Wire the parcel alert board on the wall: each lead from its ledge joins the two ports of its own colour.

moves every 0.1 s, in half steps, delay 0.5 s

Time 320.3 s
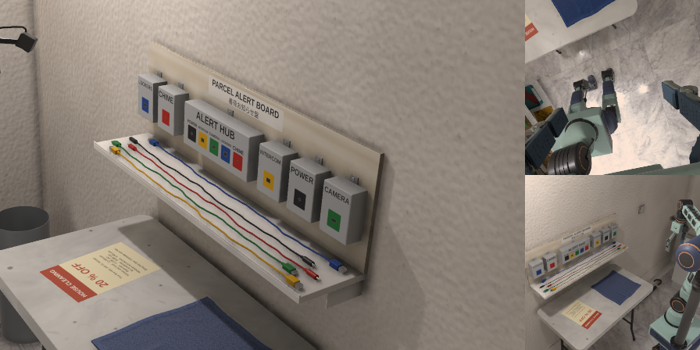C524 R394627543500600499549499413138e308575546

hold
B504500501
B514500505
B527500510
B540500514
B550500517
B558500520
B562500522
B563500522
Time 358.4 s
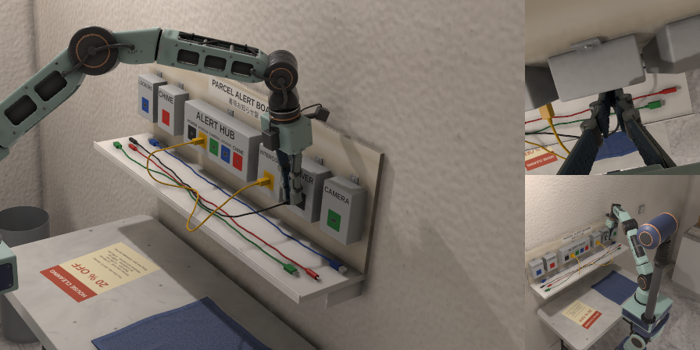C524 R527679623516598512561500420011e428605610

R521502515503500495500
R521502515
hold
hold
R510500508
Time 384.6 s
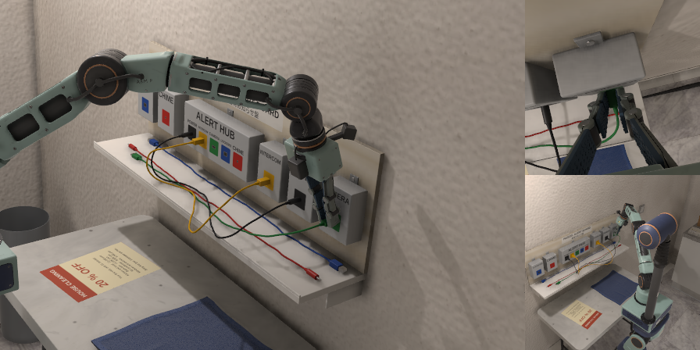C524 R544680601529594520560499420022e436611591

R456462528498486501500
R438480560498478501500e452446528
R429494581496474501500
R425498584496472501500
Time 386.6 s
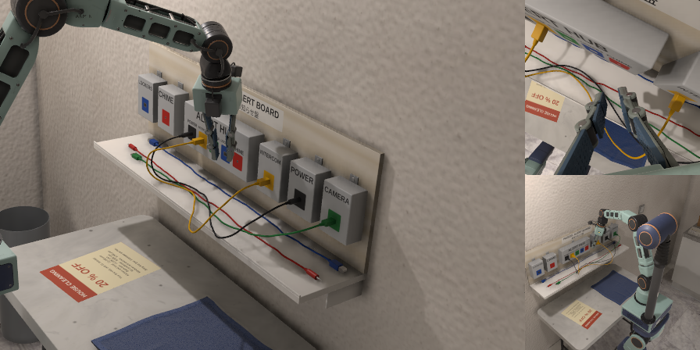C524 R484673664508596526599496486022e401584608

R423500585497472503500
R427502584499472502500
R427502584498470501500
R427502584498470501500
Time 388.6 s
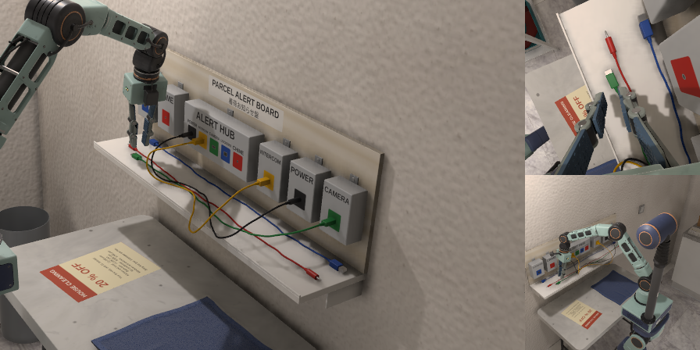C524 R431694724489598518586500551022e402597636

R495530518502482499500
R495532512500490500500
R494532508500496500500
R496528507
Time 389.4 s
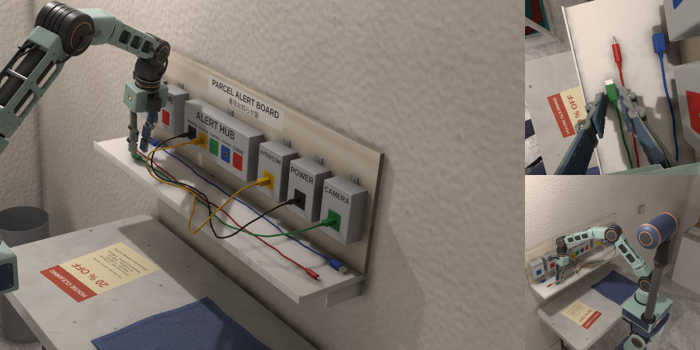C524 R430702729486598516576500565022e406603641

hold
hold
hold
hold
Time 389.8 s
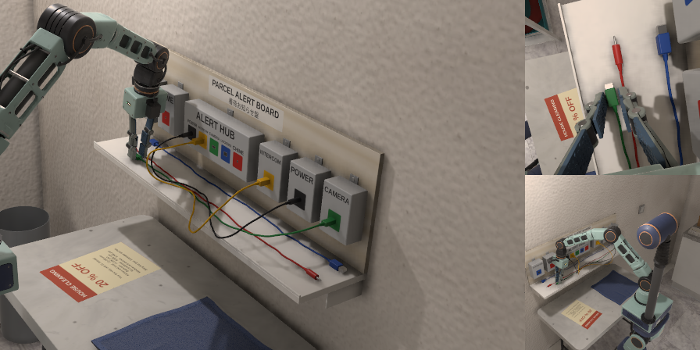C524 R429705729487598516576500565022e406604642

hold
hold
hold
R503478495
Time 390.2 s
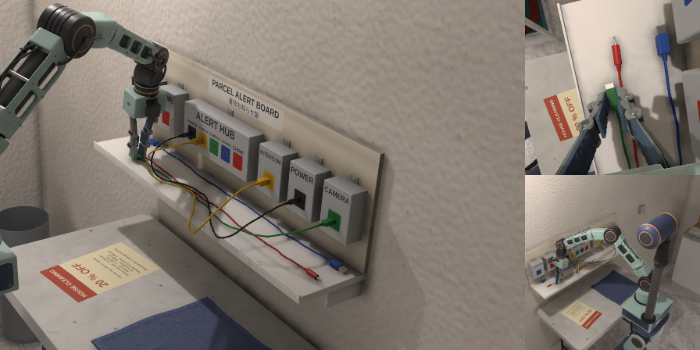C524 R429706729487598517576499565015e406604642

R505454488
R505434482500502500500
R500428477500506500500
R492424463498514501500
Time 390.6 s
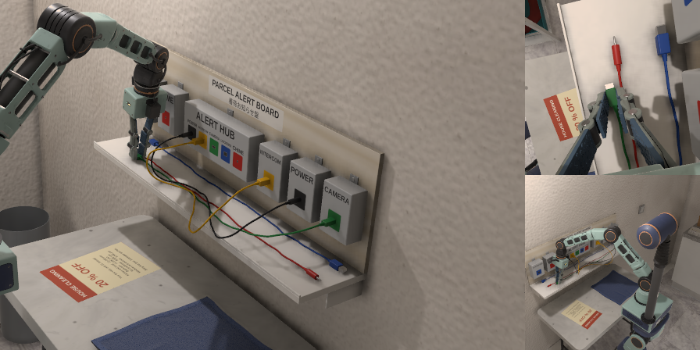C524 R429706729487598517576499565015e406604642

R484420448498524501500
R484424440500530500500
R489434437500536500500
R498450440498538501500
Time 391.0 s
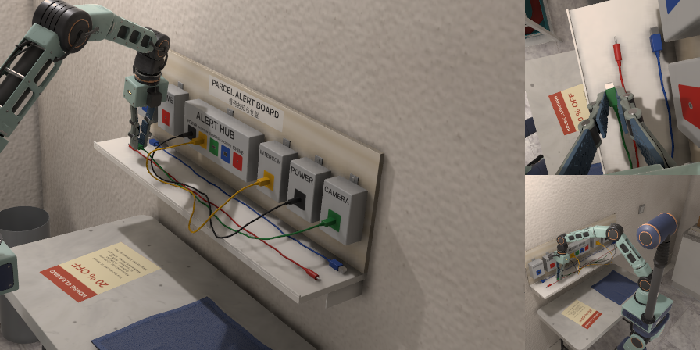C524 R430693726487598517577499564015e404599637

R506462447498538501500
R517476454498538499500
R524486458498538499500
R527490462498538501500
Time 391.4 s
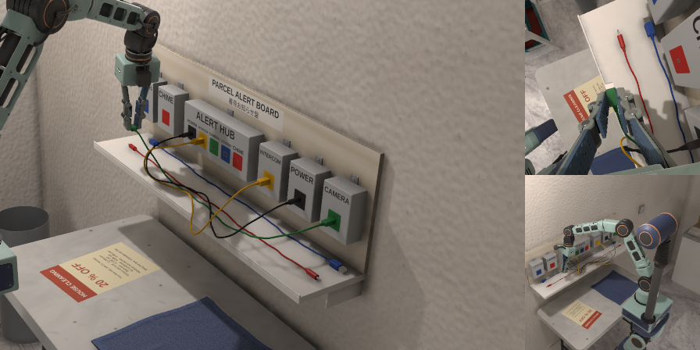C524 R428677714492598520589498545015e394586624

R529492463500540500500
R529492463499540498500
R527492462498538499500
R529492461498538499500
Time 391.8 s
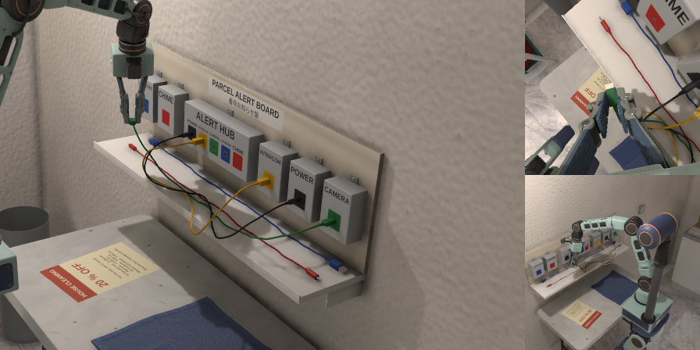C524 R431671703498598521598498518015e387581616

R529494463499538498500
R529494463499538498500
R527492464499538498500
R532498464498538499500
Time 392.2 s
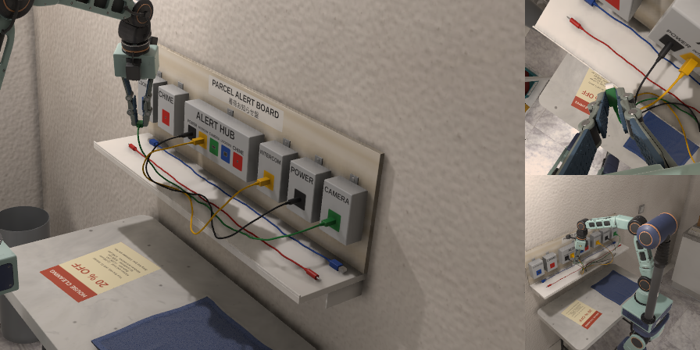C524 R437669695505598520599498488015e383579612

R537504467499538498500
R547516473499540498500
R553526480499538498500
R566546492499538498500
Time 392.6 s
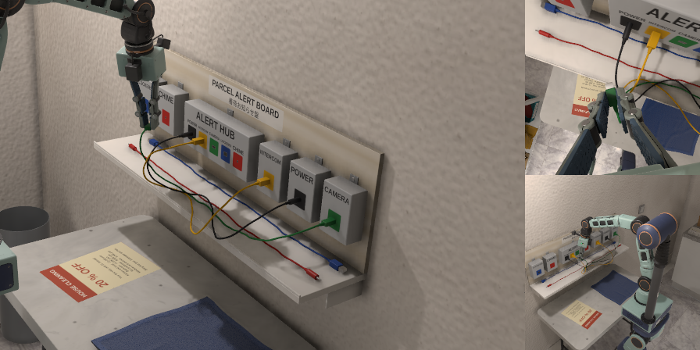C524 R444668687511598518592497461015e381578609

R575558501500536500500
R572546512500528500500
R563522518501518498500e536526542
R547506520501508498500
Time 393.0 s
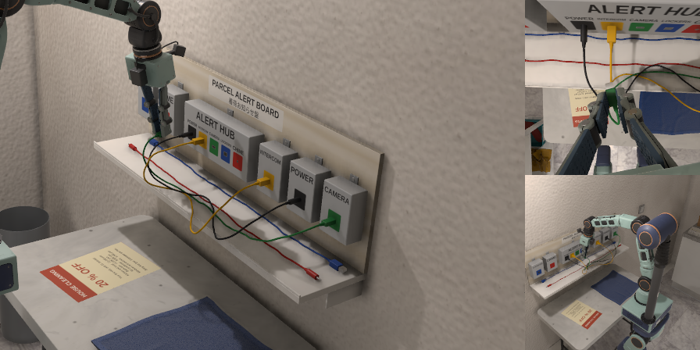C524 R453670681517598513577496436015e383579610

R532498520501502498500
R518496512
R505498505
hold
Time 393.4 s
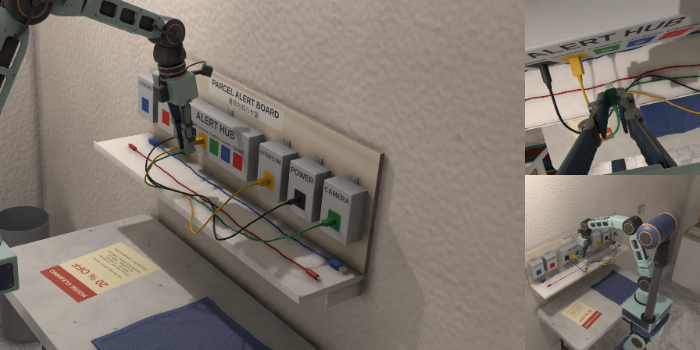C524 R468680683519598509561495421015e393584620

hold
R505498503502500501500
R512498505505500503500
R514498507
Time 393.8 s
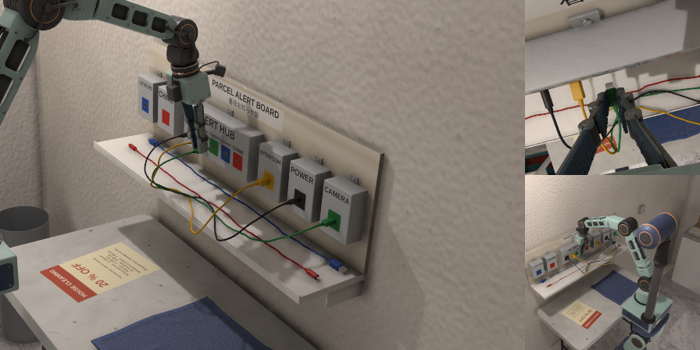C524 R473680686520598509560495420015e396587623

R512500507
R510500508
R511500510
R510500508
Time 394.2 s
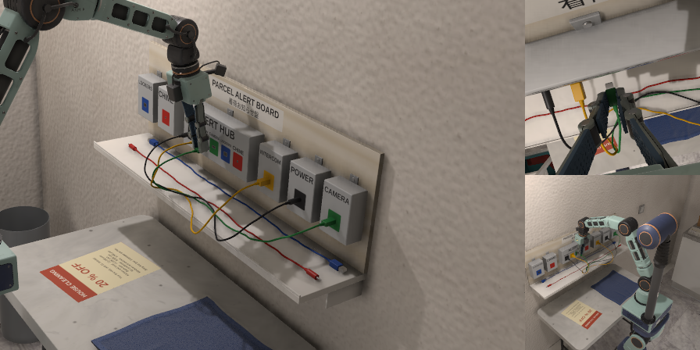C524 R474679687519598511560497420015e397587623

R511500510
R510500508
hold
hold
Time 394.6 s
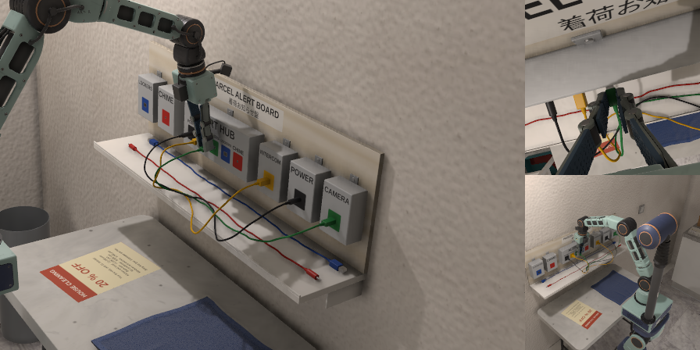C524 R476679688518598511560498420015e399589624

R513502509503500497500
R516502512
R518500514503500495500
R518500514
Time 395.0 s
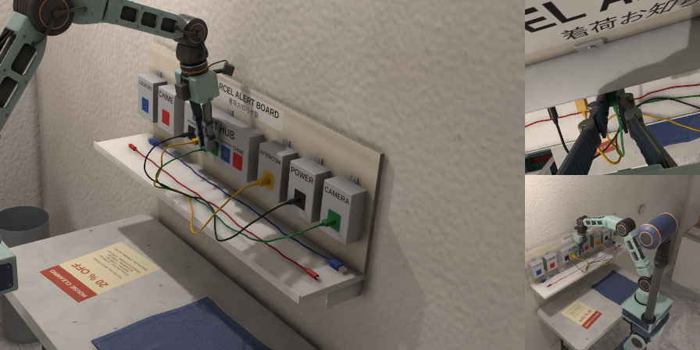C524 R477679689518598511560498420015e400590625

R521500515
R518500514
R513502509
R505502505503500497500
R502500501
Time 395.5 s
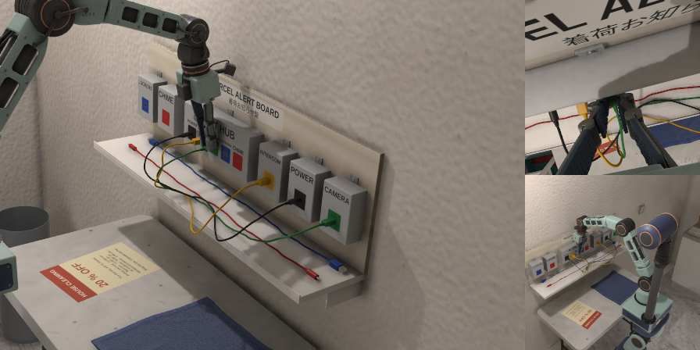C524 R478679690518598511560498420015e401591626

R500500500
R498500499
hold
hold
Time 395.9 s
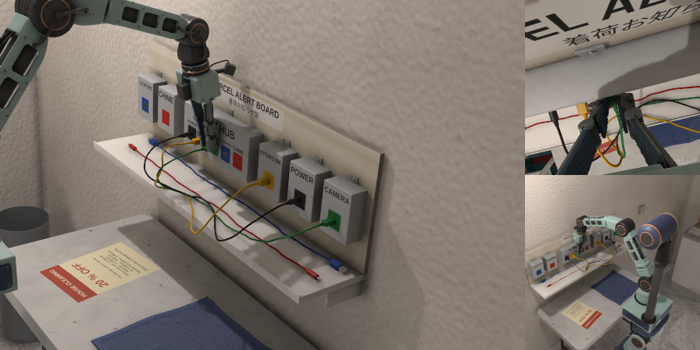C524 R478679690519598511560498420015e401590625

R500500500498500501510
R500500500498500501507
R500500500500500500500
hold
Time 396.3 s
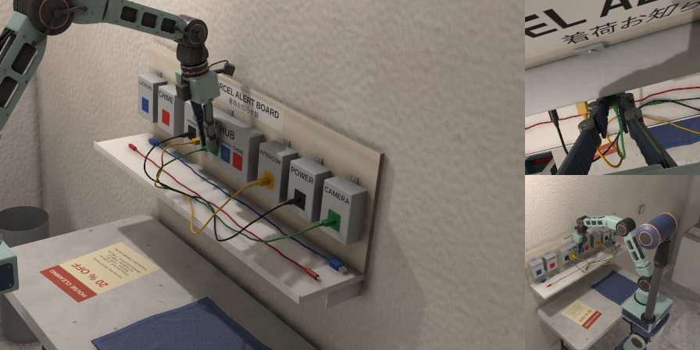C524 R478679689519597512560498420015e400589624

R498496499
R493476498
R483456498500496500500
R464454506500484500500
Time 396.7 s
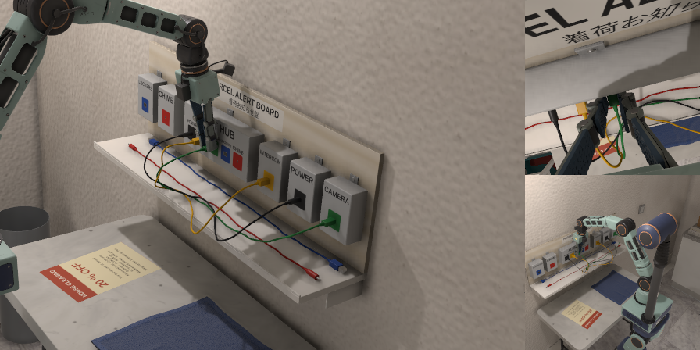C524 R478679689519598511560498420022e400589625

R446464515500472500500
R440480524500468500500
R440490531500464500500
R445498534498464501500
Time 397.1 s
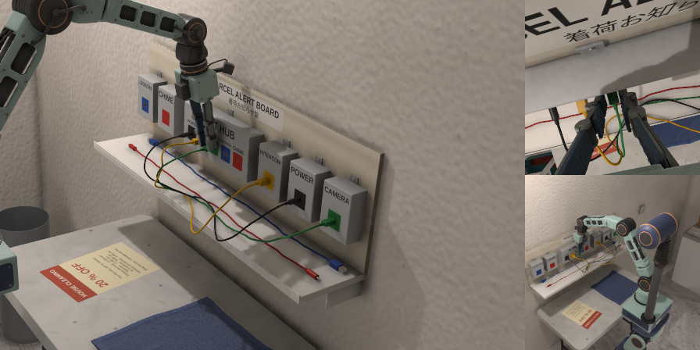C524 R477676689519597512560498420022e398588623

R450502536498464501500
R453508540500464500500
R456512543499464498500
R458514544499464498500
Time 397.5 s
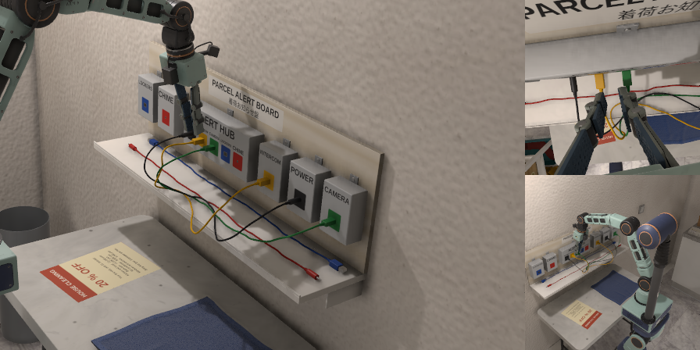C524 R465669693517597516575498434022e392584620

R461514546500462500500
R460514544500464500500
R460516544500464500500
R458516544500464500500
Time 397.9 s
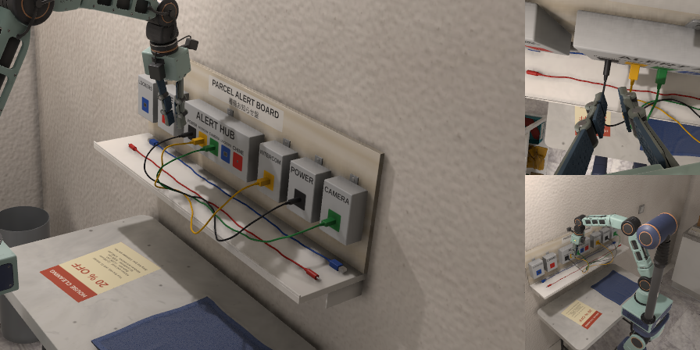C524 R454670701512597519590497457022e391584620

R459516546500464500500
R460516544500464500500
R463516545500462500500
R465520547500464500500
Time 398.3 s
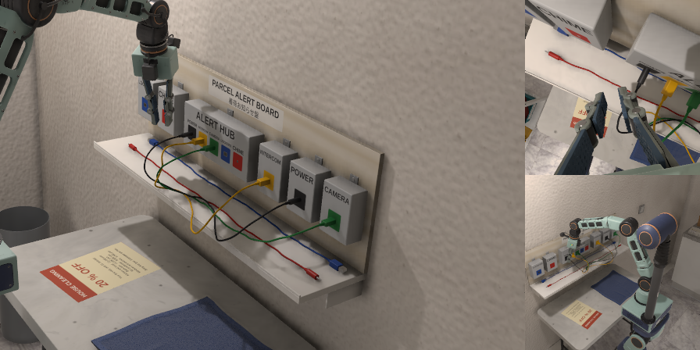C524 R445673710508598521599496484022e393586624

R467524548501464498500
R468530552501464498500
R474534557500464500500
R483542559500466500500
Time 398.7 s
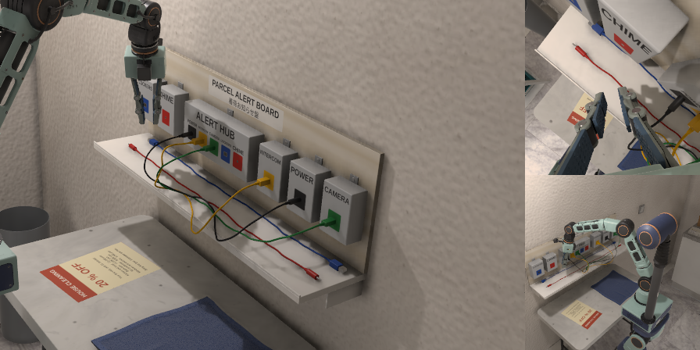C524 R436677720502598522599496512022e395589629

R488548555500468500500
R491544542502478499500
R496538524502490499500
R498520509
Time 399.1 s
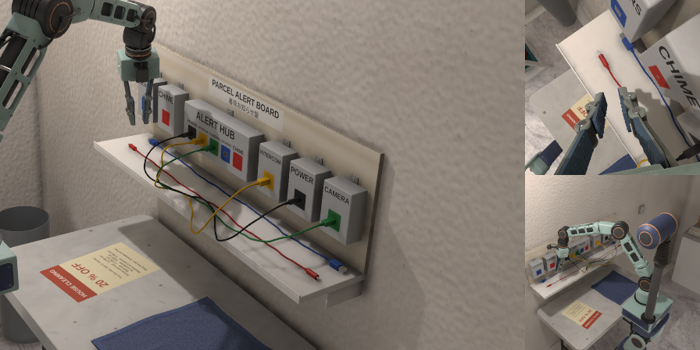C524 R428682731497598521592495538022e399596638

hold
R500500500
R500500500500500500500
hold
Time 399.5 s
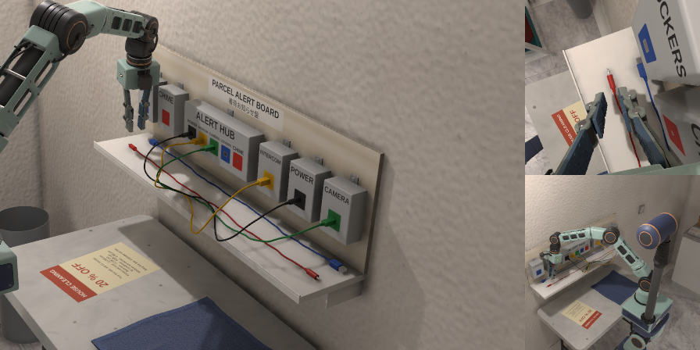C524 R426692741492598520583495556022e403605646

R498502501
R495518505
R492536508500498500500
R492544510
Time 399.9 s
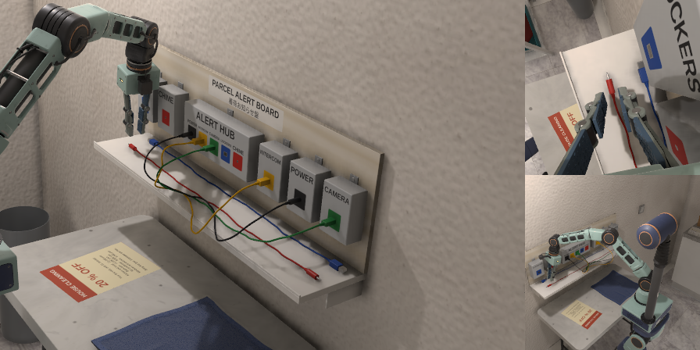C524 R426694742492598520582495556022e403605646

R494540510
R496534507
R498530507
R499518504
hold
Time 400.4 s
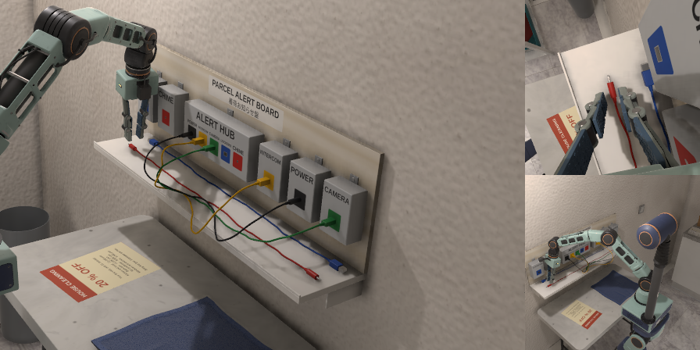C524 R424700743492598520582495557022e403608649

hold
R500502500500500500478
hold
hold
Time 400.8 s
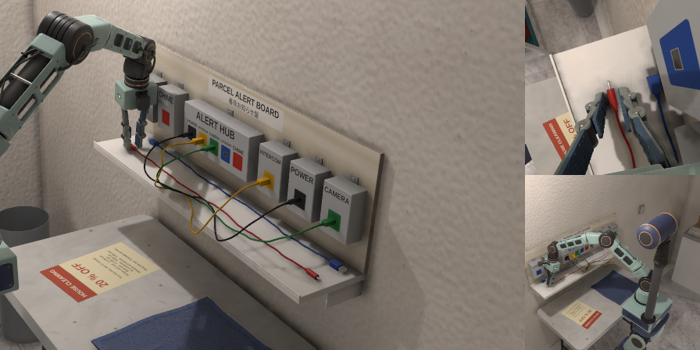C524 R424706745492598520582495557022e404610651

hold
hold
hold
hold
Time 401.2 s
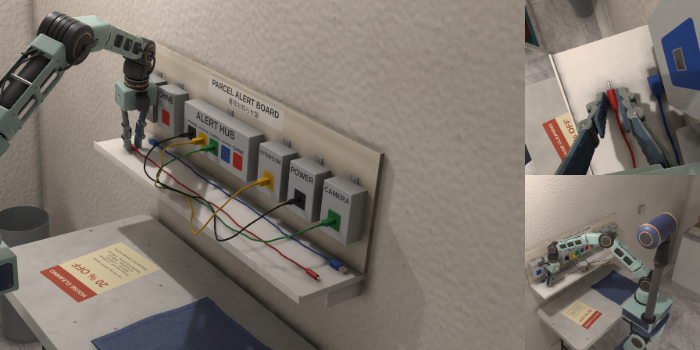C524 R423706745492598520582495557012e404610651

hold
R503474495500502500500
R505452488500506500500
R506454484500518500500
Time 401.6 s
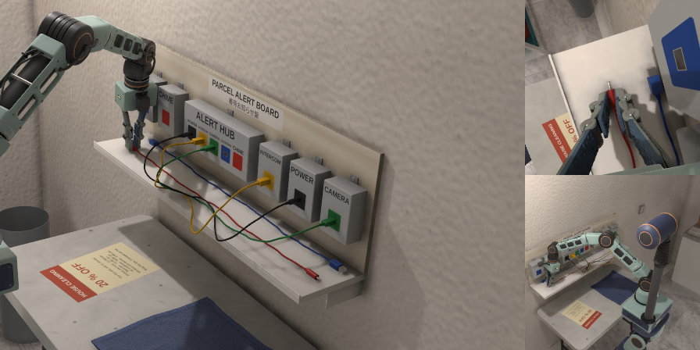C524 R423706745492598520582495557011e404610651

R506472484501528502500
R505480486501534502500
R505484486499538502500
R505486486498540501500
R507486486500538500500
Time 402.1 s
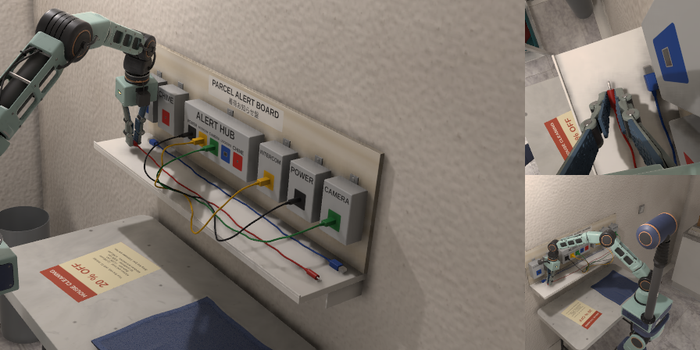C524 R424700743493598520584495554010e402606648

R507486486501538502500
R507486486501538502500
R505488486499538502500
R505486486498538501500
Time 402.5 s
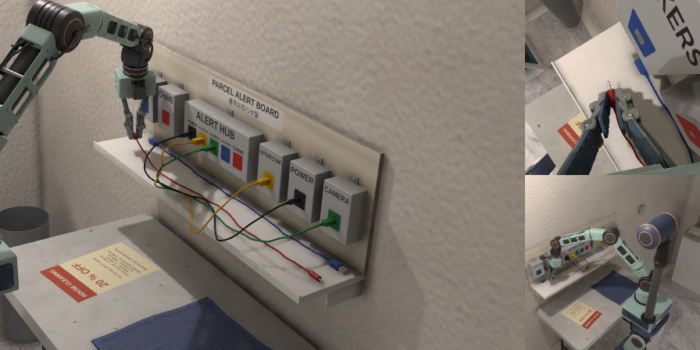C524 R425696740497598522594496533010e399602645

R505486486498538501500
R507486486501538502500
R507486486501538502500
R506488484501538502500
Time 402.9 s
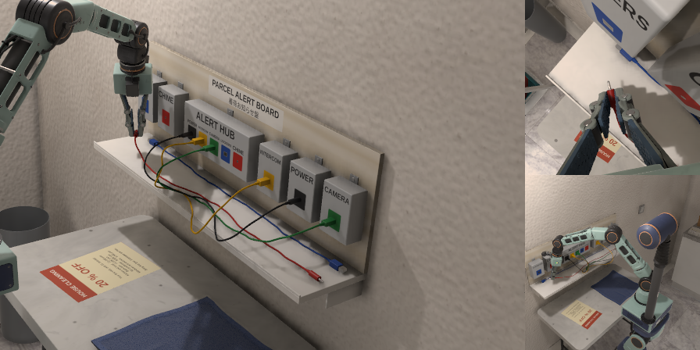C524 R427693737503598522600497501010e394597643

R505486486498538501500
R507486486498538501500
R507486486501538502500
R507488486501538502500
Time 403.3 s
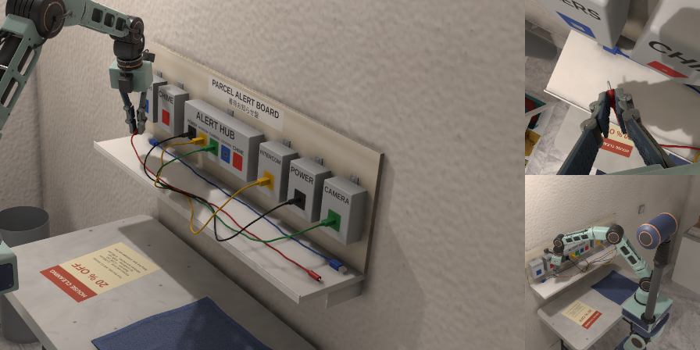C524 R428689734508598520596498472010e390595641

R505486486501540502500
R507486488498536501500
R514480496498530501500
R522478506501522502500
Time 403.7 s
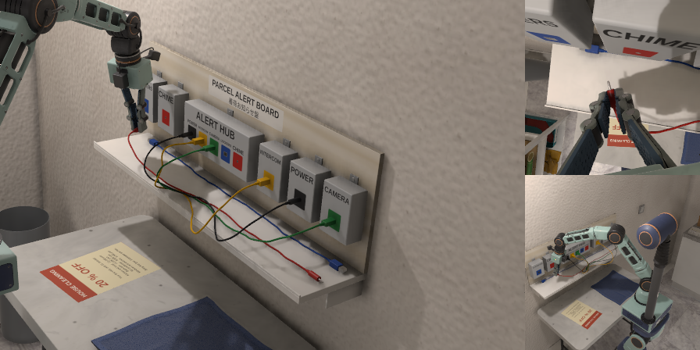C524 R430687731513598517584499446010e386593641

R529484517
R530494519500502500500
R518500514
R505500505
